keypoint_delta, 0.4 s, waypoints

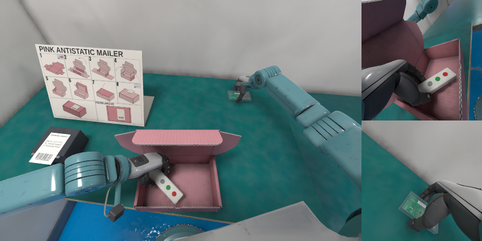R 285 529 586, -12 99 4, 9 -3 100, 67, tips 15 7 125, 21 88 126, 4 89 125. L -68 483 160, 18 98 -4, -72 10 -69, 33, tips 16 -22 124, 21 -70 125, 4 -70 125. Base. Head -14 52. Camera 547, 0 78 62, 100 0 0

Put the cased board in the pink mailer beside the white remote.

R500502500501501495501500504t500497500i500501500m500501500 L506514501497499508477505488t502482496i499511497m500507498 B500500500
